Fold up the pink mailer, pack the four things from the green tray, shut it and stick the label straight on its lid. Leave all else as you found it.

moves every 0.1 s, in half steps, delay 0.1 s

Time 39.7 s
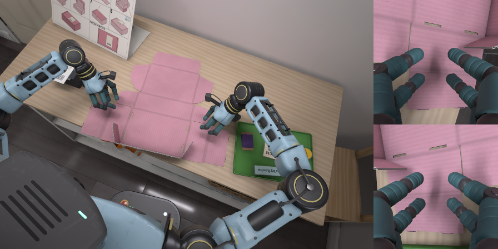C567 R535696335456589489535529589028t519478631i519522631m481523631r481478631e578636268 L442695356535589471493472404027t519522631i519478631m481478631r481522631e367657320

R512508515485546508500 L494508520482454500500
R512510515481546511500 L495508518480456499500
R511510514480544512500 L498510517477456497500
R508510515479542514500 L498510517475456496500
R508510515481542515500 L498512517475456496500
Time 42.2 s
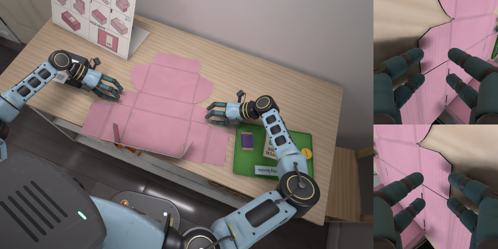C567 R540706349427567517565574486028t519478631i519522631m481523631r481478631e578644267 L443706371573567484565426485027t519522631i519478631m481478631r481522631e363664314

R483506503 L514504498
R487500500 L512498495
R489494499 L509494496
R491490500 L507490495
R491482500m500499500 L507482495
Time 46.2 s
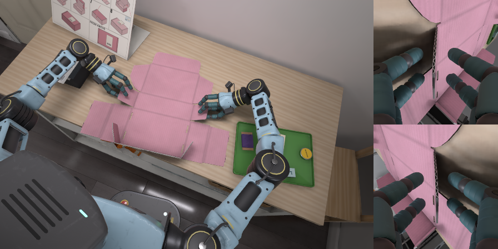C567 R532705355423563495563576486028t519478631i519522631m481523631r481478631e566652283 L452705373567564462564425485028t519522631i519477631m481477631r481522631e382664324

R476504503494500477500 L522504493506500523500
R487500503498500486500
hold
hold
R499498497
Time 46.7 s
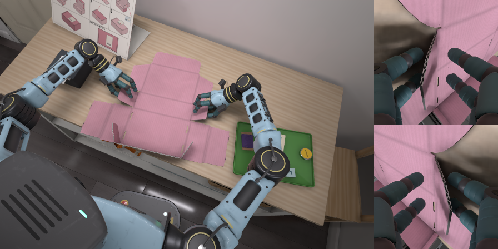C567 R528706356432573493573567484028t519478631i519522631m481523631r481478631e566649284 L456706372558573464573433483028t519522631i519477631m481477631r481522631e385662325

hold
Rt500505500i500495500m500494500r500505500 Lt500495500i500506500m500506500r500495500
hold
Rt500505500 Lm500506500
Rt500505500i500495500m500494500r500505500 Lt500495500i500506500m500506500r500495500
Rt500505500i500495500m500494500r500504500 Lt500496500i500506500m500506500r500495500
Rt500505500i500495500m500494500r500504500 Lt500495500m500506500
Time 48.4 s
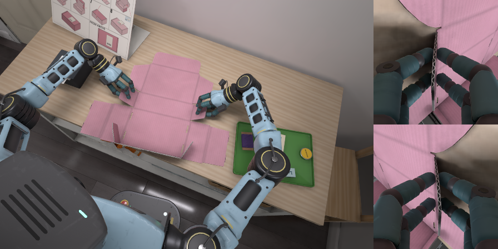C567 R528706356432573493573567484000t519493631i519509631m481510631r481493631e566649284 L456706372558573464572433483000t519507631i519492631m481492632r481507631e384662325

R499496493508500502500t500511495m500485493 L497496496507500495500
R501494489522500505500 L493494492519500485500t500490495r500485492
R501490485536500509500 L490490488528500476500
R500488482545498512500 L488490485535502471500i500516492r500486492
R498488481548496511500 L485490486539504468500e432516461
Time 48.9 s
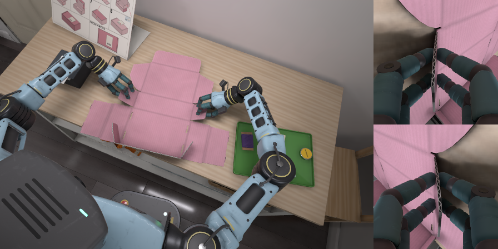C567 R528706355430571500571570491000t519494631i519508631m481508631r481494630e570649280 L455706371563572469568431477000t519507630i519493631m481493631r481507631e379664323

R497492485548494511500 L483492489539506468500e437512461
R495494488548494511500 L482492491539506468500e444514460
R492494489548492511500 L480494492539508468500
R489494490549490509500 L477494493538510470500m500514493r500485494
R487494491547486509500 L476496494539514473500
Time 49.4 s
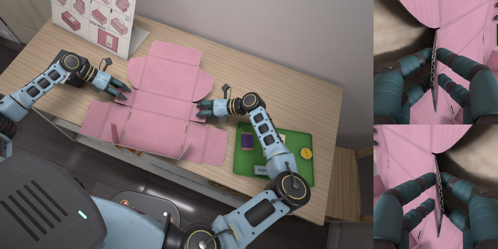C567 R528704353424562519565574517000t519495630i519509631m481507630r481493630e577651268 L452704370576563484551426456000t519506630i519492631m481495631r481508630e367667315

R483496494546482506500 L474496498538518474500
R482498495545478505500 L473498500539522477500
R481498497544476502500 L472498502539524477500
R481498497544474502500 L473498500540526480500
R481498497543474500500t500508496m500488494e494514508 L473498500539526482500
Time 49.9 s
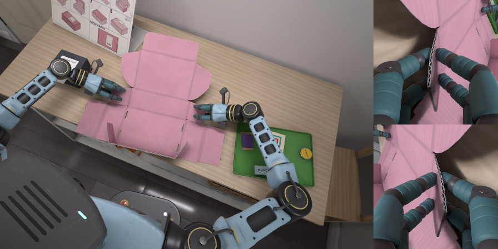C567 R525703352419551527558566548000t519496630i519510632m481507630r481492630e578655263 L447703369585552489531434432000t519506630i519492631m481495630r481509631e362670309

R481498497542472497500 L475498501540528484500
R482500500542470497500 L475498501540528484500
R485500499541470494500 L477498502540530487500t499493497i500518491r500483492
R487500500540470491500 L479500501541530490500
R487500498539470489500t500506498i500480490m500489494r500517492 L481500502540532491500
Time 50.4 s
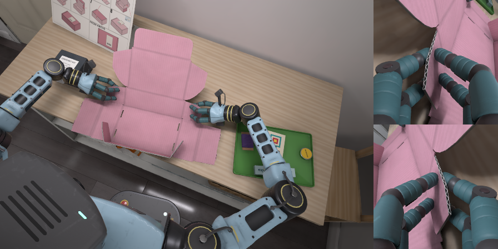C567 R521702352414544525546548575000t519497629i519510632m481506630r481491631e577659264 L442702370588544486510452413000t519505630i519491632m481495631r481510632e362672308

R489498499540470487500r500519491 L482498500541532494500
R490498497539470486500 L485498499543530495500i500519491r500481490
R493498496540470484500 L486498497543530495500r500479489
R494498495541470485500r500521488 L489498495543528495500t500494498r500477488
R497498492541472485500 L492498494543528495500e505494507
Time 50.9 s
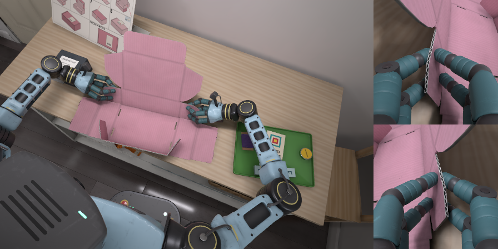C567 R518702352412543520532522592000t519496630i519510631m481506630r481490632e575661266 L439702370588543481489478403000t519504629i519491631m481496631r481511632e364673309

R497498489542472488500 L494498490543528495500e500492504
R498498486541474485500 L495498488545528496500
R497500485542474483500 L495500484547526497500
R497500483542476483500 L495500484546524499500
R499502484541476481500 L495502484546524499500
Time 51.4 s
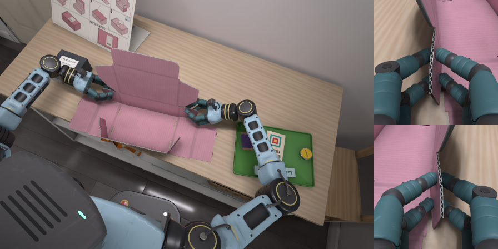C567 R517702350412543517515492598000t520496630i519509631m481506630r481491631e575662266 L438702368587543477471508405000t519505630i519492630m481495631r481510632e364673309

R498504486541478481500e508490493 L494504486546524501500
R500506487540478478500 L496506487546522501500
R500508487541480476500 L496508487547520504500
R500510487540480475500 L496510487546520506500
R499510488541482474500 L495510488548518507500
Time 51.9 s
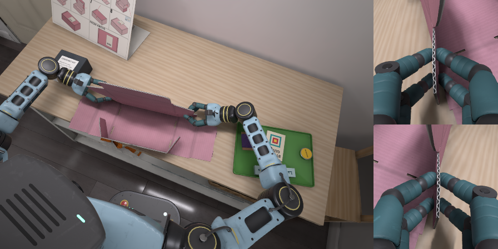C567 R517702347413547517497462593000t520495630i519509630m481507631r481492631e576661263 L438702365585547478458538418000t519506630i519492630m481495631r481509632e361674306

R497508487541482474500t499508496r500517490 L495508488548518507500i500515494m500515492r500481489
R497506487541482474500 L496506487548518507500
R498506486539484473500i500484493 L497506485547516509500t500490496i500513495
R499506484541486474500 L497508485548514507500
R499508484541492476500 L495508484549508505500
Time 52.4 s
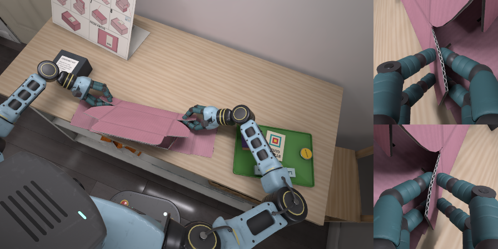C567 R516704345419555520478440577000t519493631i519507630m481507630r481493631e578660260 L437704363582555483447560441000t519508631i519494630m481494631r481508632e358673303

R499508484537496481500 L494510486542504501500
R499508488524498488500
R501508494 Lt499493497i500517493
Lr500480488
Rt499505498r500518490
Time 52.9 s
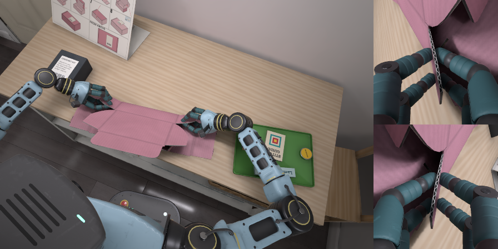C567 R515704343424558529468427561000t519496630i519510631m481507630r481493631e580659255 L437704361581558493445573459000t519504630i519491631m481494631r481508632e353672299

hold
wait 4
R504508500492510507500t500504499i500483493m500490495r500515491 L498508504492490498500t500497498i500515494m500513493r500484490
R505506503485518517500t500503499i500485494m500492496r500513492 L497506505480482492500t500498499i500513495m500512494r500486492
R506502505476526526500t500502499i500487495m500494497r500512493 L498504508468474488500i500511496m500510495r500488493
R506500510474528529500i500488496r500510494 L499500511463472485500t499498499i500509497m500509495r500489493
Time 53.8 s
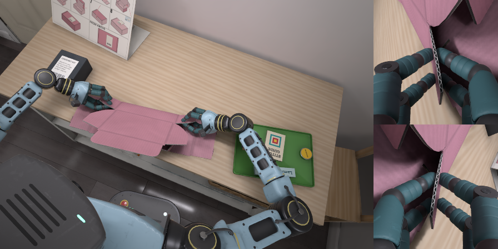C567 R516704343421554529475429565000t519495631i519509630m481508630r481493631e580660255 L437704361584554493450572452000t519506630i519492630m481494631r481508632e354673298

R506496510473528531500t499503499i500489497m500495498r500509495 L499498511462472483500i500508498m500508496r500490494e498502495
R505494507474528534500i500491497 L500494509462472483500i500506499r500490495
R504492505475530532500m500495498r500508496 L499492506463470484500i500505499r500491495
R504492505475534527500i500493497 L499492506464466486500i500504499m500508497
R504494506475536523500m500495498 L499494506467464490500t500496499
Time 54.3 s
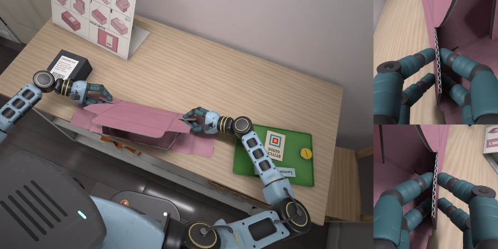C567 R516703345416542536504440580000t519493631i519508631m481508631r481493631e579662253 L437703363591542496469560426000t518508631i519493631m481493631r481509631e353674297

R504494506477540519500e509486482 L501494507470460493500r500490495
R504496506476540517500t500504499r500507496 L501496507471458496500
R504496506476542517500 L501496507472458497500
R504496506477542515500 L499496506472458497500
R504496506476542512500 L501496507473460500500
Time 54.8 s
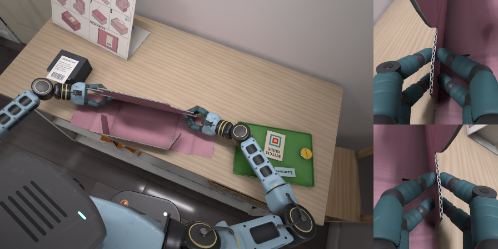C567 R517702347422538551534458584000t519494631i519509631m481508631r481492631e581660249 L437702365592538512495543410000t519507631i519492631m481493632r481509631e350673293

R504496506472538502500 L501496507474462511500
R504496506470534489500 L501496507476466524500
R504496506467530481500 L501494507479468532500
R504496506467528476500 L499496506479470536500
R504496506466528474500 L499496506482472540500
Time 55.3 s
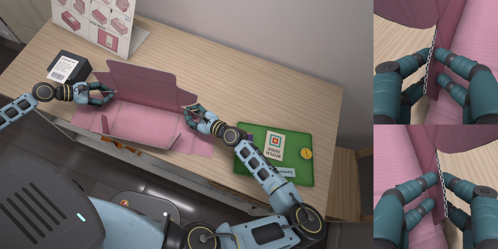C567 R517701349437550559554473580000t519496631i519510631m481508631r481491631e583653249 L438702367582550527514527405000t519505630i519490632m481493632r481509631e346665292

R503498504468528470500 L498496504485474542500
R502498501471526465500t499501499m500496498r500510495 L497498501490476546500
R501500498473524461500e491474545 L497498496493476548500
R498500495473524461500 L499500493494476546500
R496500491473528466500 L500500491492472543500
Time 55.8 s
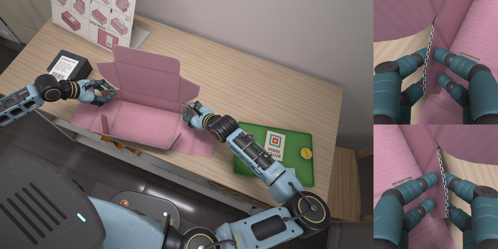C567 R517701349459572556562477575000t519496630i519511631m481508631r481491631e583646256 L438701367560572534524524406000t519504630i519489632m481493632r481509631e347660298

R493502487474534476500 L501500485487466534500t499501501i500509497m500509495
R489502483474540485500 L503500481483460525500
R486504479475544492500t499500501m500495497r500509496 L503502477481456519500
R484504478476546494500m500494497 L506502476478454516500
R481504479475546496500r500507497 L508504475479454514500i500510496r500492496
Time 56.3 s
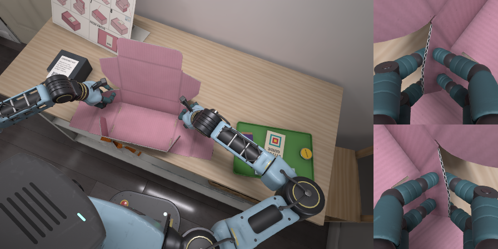C567 R516700347482584551577480561000t520496629i519511631m481510631r481493630e580643264 L438700364538584538543520412000t520503629i519489632m481492632r481508631e352663304

R482506482476546499500 L507504477478454511500
R480506485479546505500 L509506478479454505500r500491496
R480508487483546511500 L513508480479454496500
R479510489486546515500e484502528 L516508481480454492500
R478510491488546519500 L515510483480454490500
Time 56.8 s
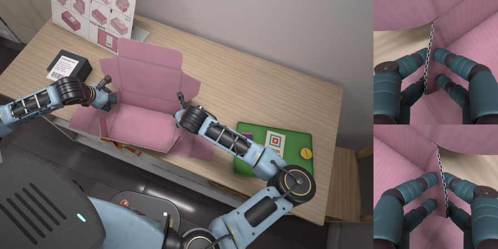C567 R512699344493589545593490535000t520496630i519511631m481510632r481494629e576643272 L440699360525589537569511428000t520504629i519490631m481492632r481507630e358666309

R478512495487546520500r500504498 L517510484481456488500e523514512
R478512495489546521500 L519510485480456487500r500494497
R478512495487546520500 L518512487480454485500
R477512497489546521500 L518512487480454485500
R476514499492546520500t499503499m501492497r500503499 L519512489483454485500
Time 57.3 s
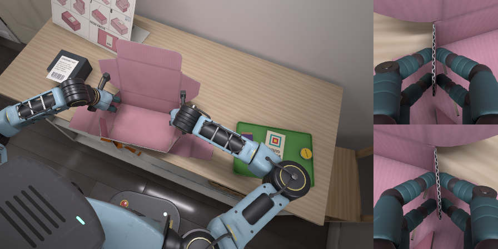C567 R508698343494590542600505504000t519494631i519508630m481510631r481495629e574644275 L444699357523591535588495453000t519506630i519491631m481492632r481507630e363669311

R477514502496546521500 L521512490487456482500
R476514503501544521500e486540511 L522512493491456482500
R477514506503542520500e476604499 L521512495494458481500
R476514508505542521500e453664487 L522512496494458481500t499496499i500505499r500494497
R480514508505544521500e428696474 L521512498494456481500
